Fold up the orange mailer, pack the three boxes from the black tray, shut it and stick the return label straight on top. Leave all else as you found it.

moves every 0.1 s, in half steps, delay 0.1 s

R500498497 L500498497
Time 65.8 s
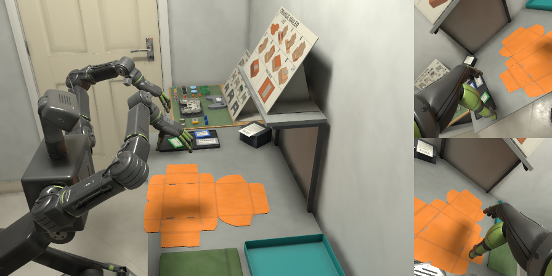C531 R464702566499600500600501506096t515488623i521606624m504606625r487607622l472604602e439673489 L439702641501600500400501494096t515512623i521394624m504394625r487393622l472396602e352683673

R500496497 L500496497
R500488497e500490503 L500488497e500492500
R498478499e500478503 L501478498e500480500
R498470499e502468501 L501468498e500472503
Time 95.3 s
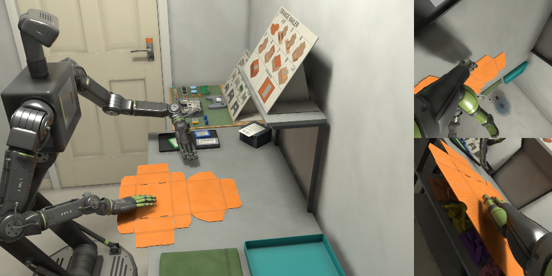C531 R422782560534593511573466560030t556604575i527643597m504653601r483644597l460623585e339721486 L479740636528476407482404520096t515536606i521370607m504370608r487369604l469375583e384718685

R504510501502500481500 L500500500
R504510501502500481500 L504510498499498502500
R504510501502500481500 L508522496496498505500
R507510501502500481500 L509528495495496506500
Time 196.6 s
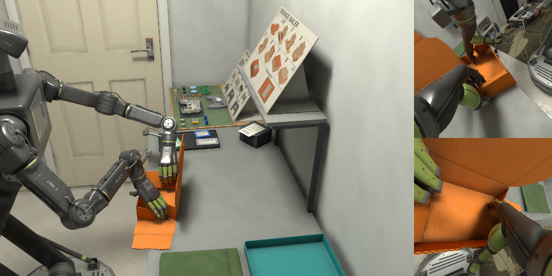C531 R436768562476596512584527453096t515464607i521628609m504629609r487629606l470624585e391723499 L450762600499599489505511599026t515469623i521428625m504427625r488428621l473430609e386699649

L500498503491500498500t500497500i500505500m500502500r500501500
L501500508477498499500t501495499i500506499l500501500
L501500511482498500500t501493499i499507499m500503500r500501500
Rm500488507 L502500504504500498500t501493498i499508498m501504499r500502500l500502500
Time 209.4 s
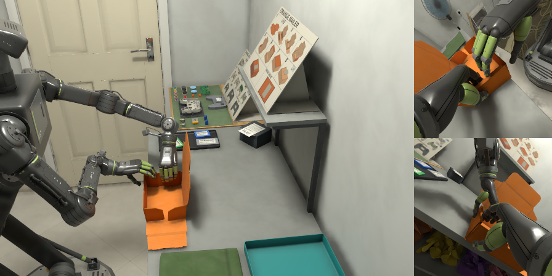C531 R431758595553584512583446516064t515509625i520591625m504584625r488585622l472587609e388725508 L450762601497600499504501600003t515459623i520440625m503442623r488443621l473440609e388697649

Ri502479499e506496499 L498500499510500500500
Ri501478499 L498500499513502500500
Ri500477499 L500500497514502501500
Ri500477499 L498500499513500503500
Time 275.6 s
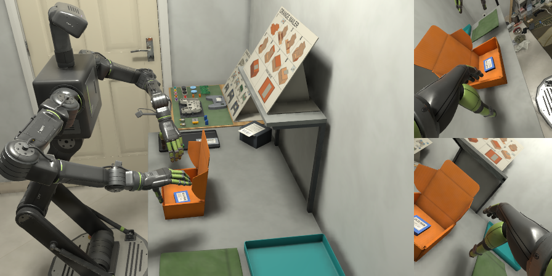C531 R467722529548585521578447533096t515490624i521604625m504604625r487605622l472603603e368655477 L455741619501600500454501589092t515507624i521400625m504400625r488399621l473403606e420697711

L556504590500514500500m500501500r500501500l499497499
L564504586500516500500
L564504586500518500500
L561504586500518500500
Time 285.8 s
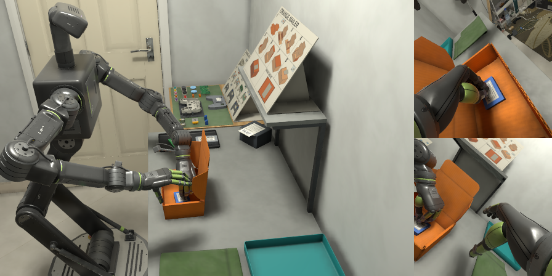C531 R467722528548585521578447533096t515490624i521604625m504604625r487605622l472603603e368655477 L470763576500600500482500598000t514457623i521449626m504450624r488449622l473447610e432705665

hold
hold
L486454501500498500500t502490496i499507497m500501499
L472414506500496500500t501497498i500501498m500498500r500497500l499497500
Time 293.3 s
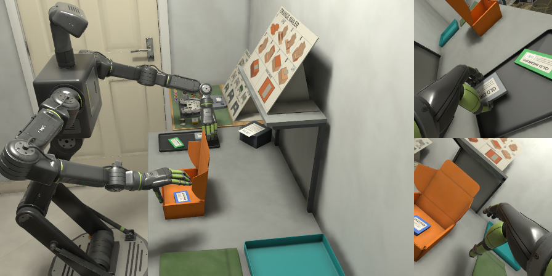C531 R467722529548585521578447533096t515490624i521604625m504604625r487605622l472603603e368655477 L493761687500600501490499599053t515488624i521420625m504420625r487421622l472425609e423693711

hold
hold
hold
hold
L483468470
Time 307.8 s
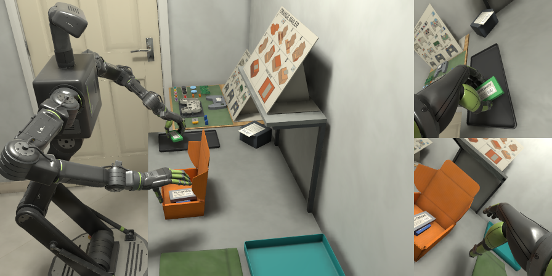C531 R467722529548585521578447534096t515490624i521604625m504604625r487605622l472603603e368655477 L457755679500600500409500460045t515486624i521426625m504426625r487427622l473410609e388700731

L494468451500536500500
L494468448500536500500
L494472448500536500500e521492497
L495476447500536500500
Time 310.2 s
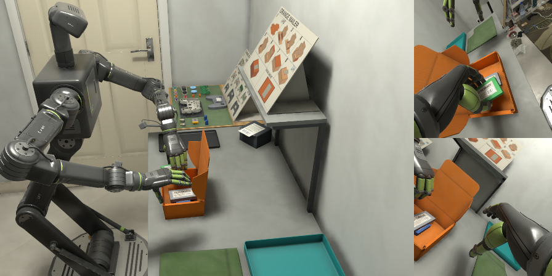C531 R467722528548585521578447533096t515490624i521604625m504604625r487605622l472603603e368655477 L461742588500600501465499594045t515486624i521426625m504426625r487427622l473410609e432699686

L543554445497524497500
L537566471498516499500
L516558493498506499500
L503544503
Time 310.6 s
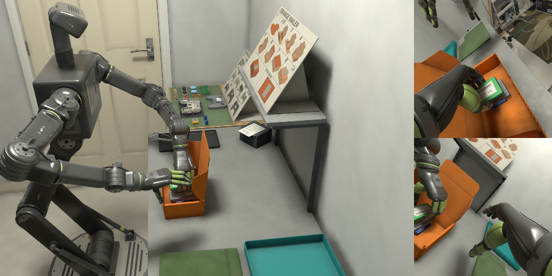C531 R467722528548585521578447533096t515490624i521604625m504604625r487605622l472603603e368655477 L469753576500600501481499598045t515486624i521426625m504426625r487427622l473410609e435700670

L497532503t500482497i500509498m500504499
L497518503
hold
L499500502
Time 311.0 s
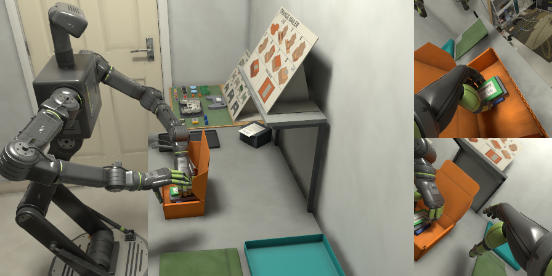C531 R467722528548585521578447533096t515490624i521604625m504604625r487605622l472603603e368655477 L469760577500600500481500598045t515486624i521426625m504426625r487427622l473410609e433703668

hold
hold
L499498502
L499502502
L499506502
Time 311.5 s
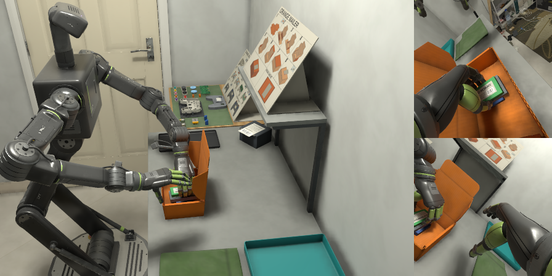C531 R467722528548585521578447533096t515490624i521604625m504604625r487605622l472603603e368655477 L469760577500600500481500598045t515486624i521426625m504426625r487427622l473410609e433704668

L497506503
L497506503
L497498503
hold
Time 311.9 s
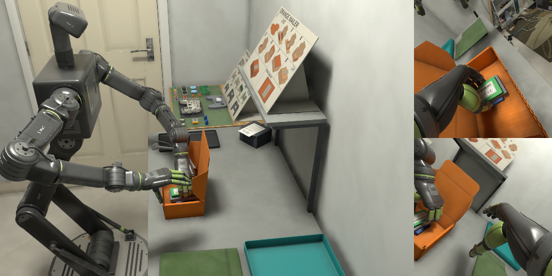C531 R467722529548585521578447533096t515490624i521604625m504604625r487605622l472603603e368655477 L469761576501600500481500598045t515486624i521426625m504426625r487427622l473410609e432704668

L499498502
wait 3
Lt502473495i500514498m500506499r501505499l500501500
Lt502466491i500517496m500508498r501506498
Lt501482497i500509498m500504499r500503499
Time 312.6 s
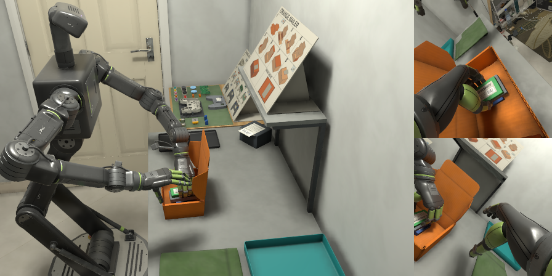C531 R467722528548585521578447533096t515490624i521604625m504604625r487605622l472603603e368655477 L469761577500600500481500598044t515486624i521426625m504426625r487427622l473411609e432704668

Lt500501500i499500500m500499500r499500500
Lt499502500i500498500m500498500r500498500l500499500
Lt499504500i500496500m500496500r500496500l500497499
Lt500506500i500492500m500491500r500493500l500494498
Lt500509500i500489500m500489500r500487500l500493497
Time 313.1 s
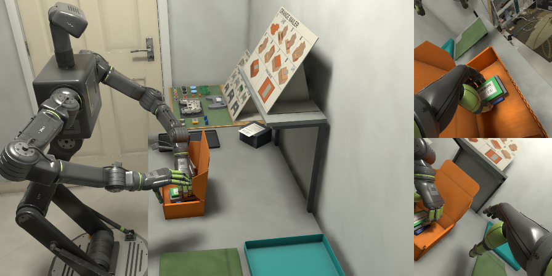C531 R467722528548585521578447533096t515490624i521604625m504604625r487605622l472603603e368655477 L469761577500600500481500598051t515489624i521423625m504423625r487424622l473409608e432704668

Lt500504500l500497499
Ll500503501
Ll500505502
Lm500499500
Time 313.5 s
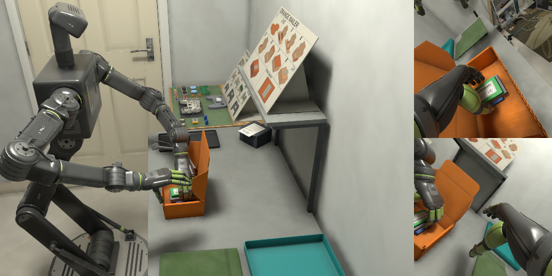C531 R467722528548585521578447533096t515490624i521604625m504604625r487605622l472603603e368655477 L469761577500600500481500598066t515494624i521413625m504413625r487412622l472407608e432704668

L490472502500496500500t500498500i500501500m500501500r500501500l500504501
L479430503500488500500
L471412513500478500500t500496500i500502500m500501500r500504500l500504500
L463426529500470500500t500489500i500506500m500503500r500503500l500502500
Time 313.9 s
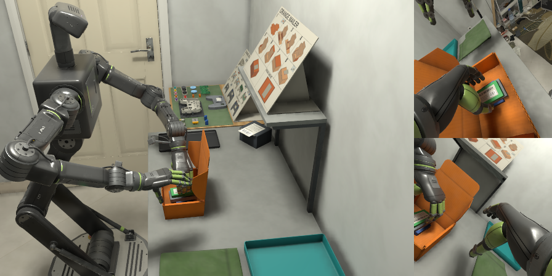C531 R467722528548585521578447533096t515490624i521604625m504604625r487605622l472603603e368655477 L467754577500600500477500597064t515493624i521414625m504414625r487413622l473412609e433702670

L461448548500466500500t500497500i500502500m500501500r500504500l500503500
L464470563500464503500t500489499i500507500m500504500r500502500
L467482571500462503500t500499500i500501500m500501500r500503500l500502500
L468486577502462501500t500495500i500504500m500502500
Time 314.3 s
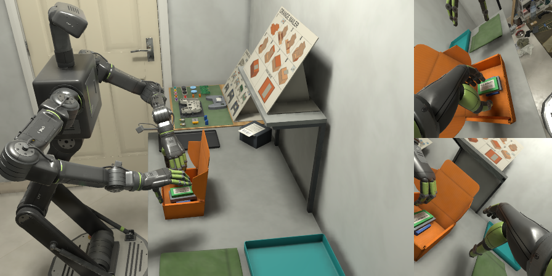C531 R467722529548585521578447533096t515490624i521604625m504604625r487605622l472603603e368655477 L458741588500600500450501586050t515484624i521420625m504417625r487417622l473415609e432702682

L471488577500464500500t500503500i500501500m500503500r500502500l500502500
L473490576500464497500t500503500i500501500
L479494573499464494500t500502500m500504500r500502500l500502500
L487498572498466490500m500502500e460510552
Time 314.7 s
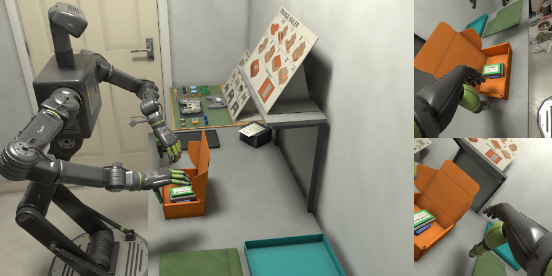C531 R467722529548585521578447533096t515490624i521604625m504604625r487605622l472603603e368655477 L453739605503600499428503569050t515485624i521421625m504420625r487419622l473418609e424706696

L495502569494468485500t500498500i500501500m500501500r500502500l500502500e454510553
L503506562492470481500t500493500i500504500m500501500e451514547
L506508559492470481500t500498500i500501500r500502500l500502500e447514542
L506508559492472481500t500493500i500504500m500503500e445514538
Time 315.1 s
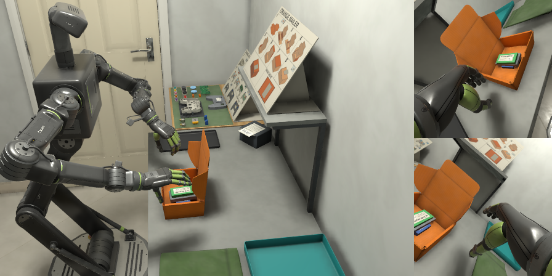C531 R467722529548585521578447534096t515490624i521604625m504604625r487605622l472603603e368655477 L453740619515599496414516548044t515481624i521423625m504422625r487421622l473420609e413708708

L506508559492472478500t500502500i500501500r500502500l500502500e444512537
L507510558492470478500t500502500l500501500
L509508559492470478500t500502500m500501500r500502500l500502500
L507508560492470478500l500501500
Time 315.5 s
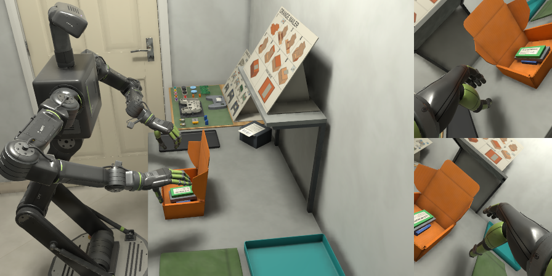C531 R467722529548585521578447533096t515490624i521604625m504604625r487605622l472603603e368655477 L456741632532595495409532527042t515482624i521425625m504424625r487423622l473421609e401711716

L507508558492472478500t500497500i500501500r500502500l500502500
L509510559492472478500t500493499i500504500m500502500l500501500
L506508546494478482500t500498500i500501500m500501500e470500511
L502502523498488490500t500502500
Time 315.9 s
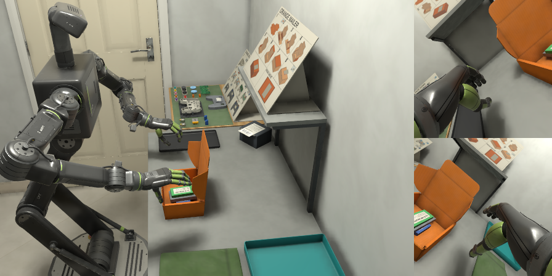C531 R467722529548585521578447533096t515490624i521604625m504604625r487605622l472603603e368655477 L458743645548588497412548505036t515478624i521427625m504425625r487425622l473423609e389713720

hold
hold
hold
hold
hold
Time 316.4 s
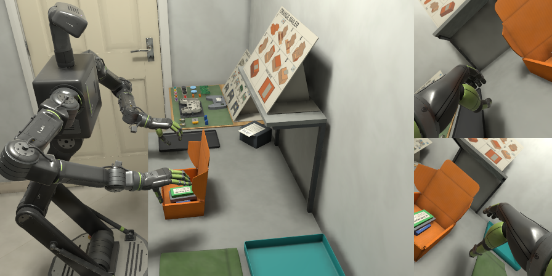C531 R467722529548585521578447533096t515490624i521604625m504604625r487605622l472603603e368655477 L458743646550586499414550502040t515481624i521426625m504426625r487425622l473423609e388713721

L500500503
hold
L500500503
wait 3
B498493501
B495482504
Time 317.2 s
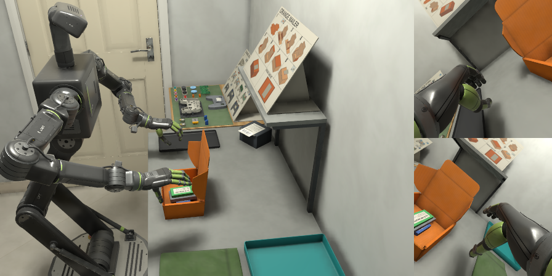C531 R467722529548585521578447534096t515490624i521604625m504604625r487605622l472603603e368655477 L459744646550586498414550502040t515481624i521426625m504426625r487425622l473423609e388713721

B492470507
B489460509
B486452510
B485448511
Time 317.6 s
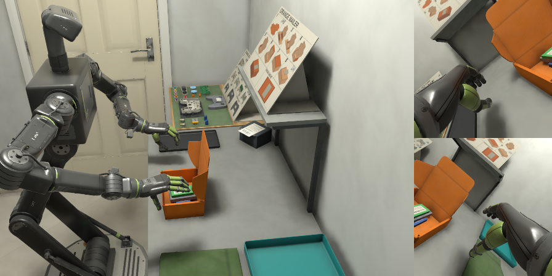C531 R465722517548585522577447535096t515490624i521604625m504604625r487605622l472603603e368655465 L455744634550586499414550500040t515481624i521426625m504426625r487425622l473423609e383713709

B485447511
B486449510
B488454510
B490462508
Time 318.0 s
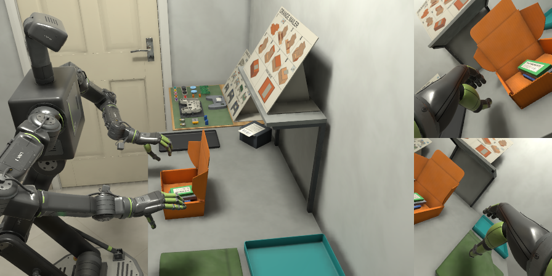C531 R463722496547585524576447538096t515490624i521604625m504604625r487605622l472603603e368655442 L449743613550586501414550498040t515481624i521426625m504426625r487425622l473423609e375713687

B492473506
B495485503
hold
hold
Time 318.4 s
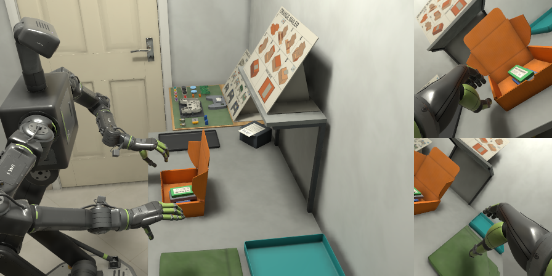C531 R462722486547585525575447539096t515490624i521604625m504604625r487605622l472603603e368655430 L446743604550586502414550496040t515481624i521426625m504426625r487425622l473423609e370712674

hold
hold
hold
hold
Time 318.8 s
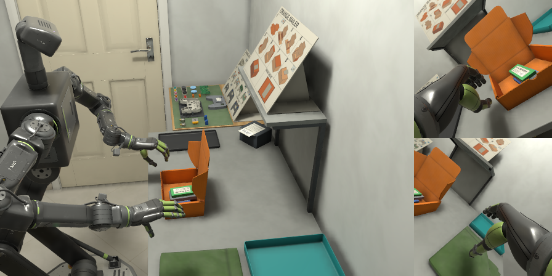C531 R463722489547585524576447539096t515490624i521604625m504604625r487605622l472603603e368655430 L446744605550586502414550496040t515481624i521426625m504426625r487425622l473423609e370713674

hold
hold
hold
R508492535501504496500t500494497i500505497m500506498r500506498l500504497 L500506503
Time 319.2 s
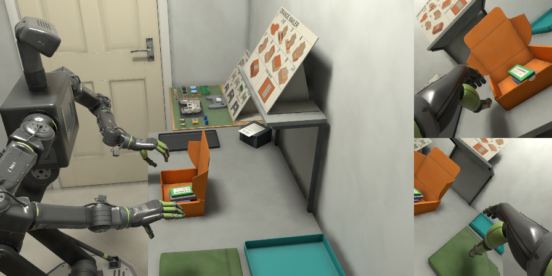C531 R463722488547585524576447539096t515490624i521604625m504604625r487605622l472603603e368655430 L446744604550586502414550496040t515481624i521426625m504426625r487425622l473423609e370713674

R515488567502506491500 L500512500
R518488582502508491500i500507496m500507497r500507497l500506496 L502514501
R520486592503510490500t500492496i500508496m500507496r500507496l500506496 L500516503
R521484600503512490500t500492496i500510494m500510494r500510494l499510492 L500518503
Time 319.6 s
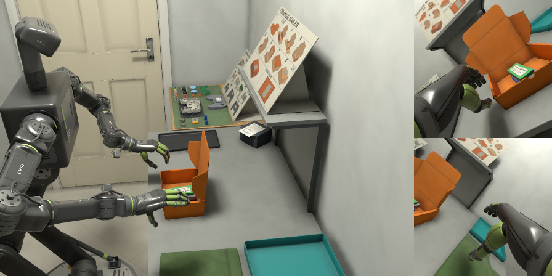C531 R466720502553581524574442534096t515484621i521610621m504611623r487612619l473605602e376659430 L447746604550586502414550496040t515481624i521426625m504426625r487425622l473423609e370713674

R521484603503512490500t500490495i500508495m500508495r500508494 L500518503
R519482606503510490500t499494496i500506495m500506495r500506495l499508494 L502518501
R515480605503510490500t499495496 L502518501
R512476605502510488500 L500514500
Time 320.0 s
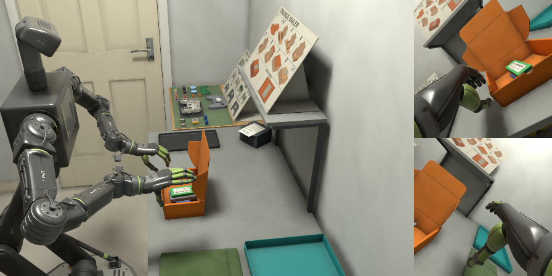C531 R471716525560577522572436526096t514474615i521620615m504621616r487621612l472613596e396673436 L447751605550586502414550496040t515481624i521426625m504426625r487425622l473423609e369714673

R512476605500510490500t501498499l499504496 L499508502
R511478603502510491500
R512476605502510491500e583556604
R519480603502510491500e575546613
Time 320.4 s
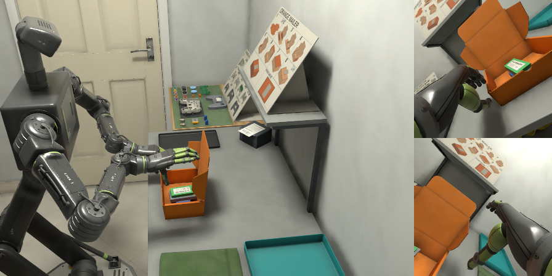C531 R474712548567572518570431519096t515472614i521621614m504622615r487622611l472616594e416689454 L448752605550586502414550496040t515481624i521426625m504426625r487425622l473423609e369715672

R534486598502508491500e562534610
R549492592502506491500e548522602
R561496584501506493500e539512594
R559500567501504496500e527506577
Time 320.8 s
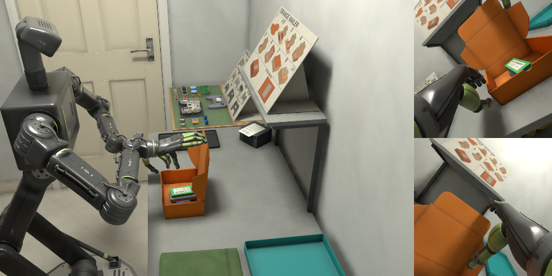C531 R483709569572568514567427514096t515472614i521621614m504622615r487622611l472616594e430696478 L447752605550586502414550496040t515481624i521426625m504426625r487425622l473423609e369715673

R537508533501502496500e512504539
R515510507
hold
hold
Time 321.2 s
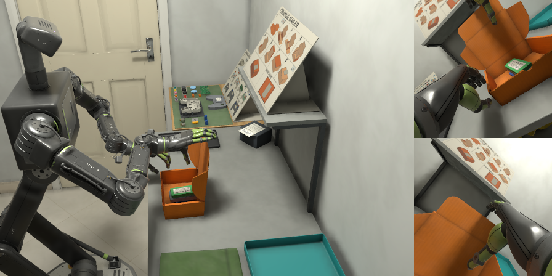C531 R490711576573567513565425513096t515472614i521621614m504622615r487622611l472616594e433697488 L447752605550586502414550496040t515481624i521426625m504426625r487425622l473423609e369715673

hold
hold
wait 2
R498498496 L498496496
hold
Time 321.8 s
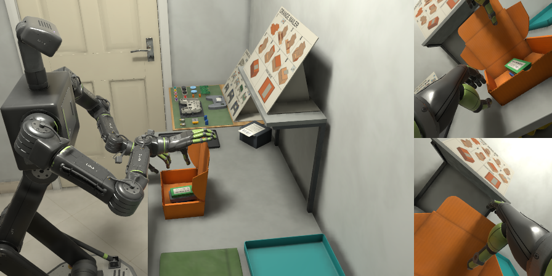C531 R490711576573567513565425513096t515472614i521621614m504622615r487622611l472616594e433698488 L447752605550586502414550496040t515481624i521426625m504426625r487425622l473423609e369715673

hold
hold
L498506499
R498502499 L498514496
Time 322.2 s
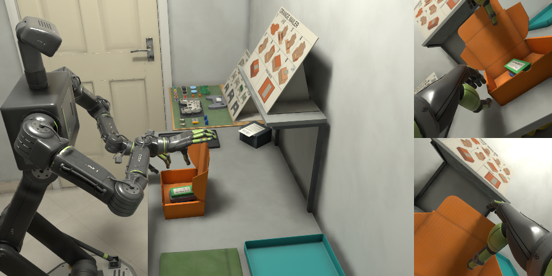C531 R490711576573567513565425513096t515472614i521621614m504622615r487622611l472616594e433698488 L448752605550586502414550496040t515481624i521426625m504426625r487425622l473423609e369715672

R496518499 L498518496
R491532498 L497518497
R483534496 L497518497
R473528496 L497524497500498503500e505504494
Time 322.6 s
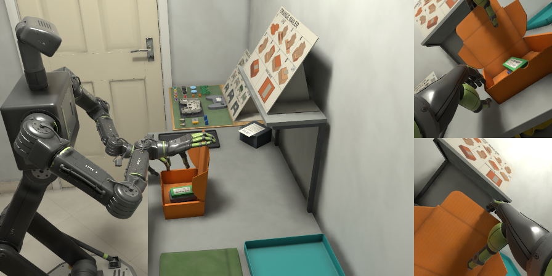C531 R489716575573567513565425513096t515472614i521621614m504622615r487622611l472616594e432700488 L447755604551586502414551496041t515481624i521424625m504426625r487425622l473423609e368716671

R470518496
R471508494 Li501505500
R471504494500500503500i500499501e495504493
R473504496i499498502e497502495 Li501507500
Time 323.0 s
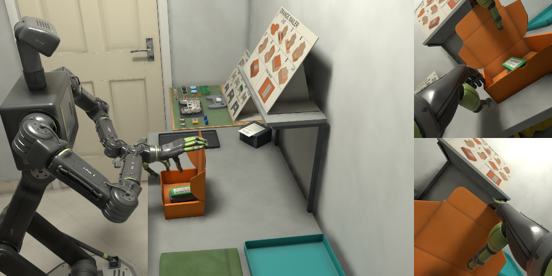C531 R482719575574566514565425512096t515472614i521624612m504622615r487622611l472616594e429703487 L447756604553585502415553495042t515481624i521422625m504426625r487425622l473423609e368716671

R473506496i499496503e495506496 Li501508500
R471508494
R472512493i500494504 Li500509500
R477518494 Li500510500
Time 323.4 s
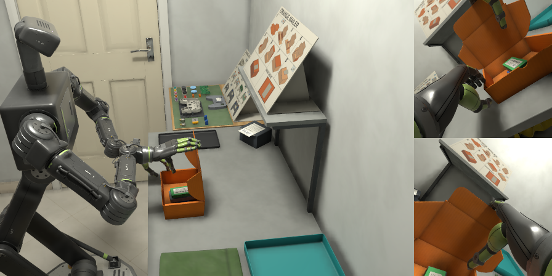C531 R475719574574566514565425512096t515472614i521625612m504622615r487622611l472616594e428704486 L447756604553585502415553495042t515481624i521422625m504426625r487425622l473423609e368716671

R478524495i500492505r501500501 L503520500
R480530496i500491505 Li500511500
R483534496i500489506l500503497
R487540494i500487507 Li501512499
